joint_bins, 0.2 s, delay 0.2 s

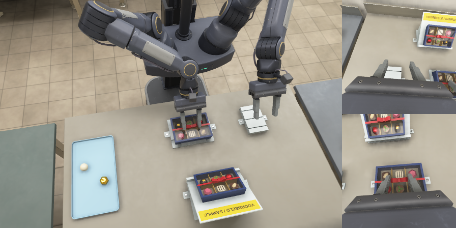R joints 21 38 53 119 79 -55 93, 510 -113 60, 64 -1 -77, -3 -100 -1, 48. L joints -27 20 -11 107 125 -26 53, 560 136 147, 67 -3 -74, -4 -100 1, 60. Torso joints 479. Camera 827 -290 851, -43 12 -89, 22 97 3

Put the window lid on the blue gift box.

128 130 126 129 124 128 131 101 128 128 128 128 128 128 128 138 128
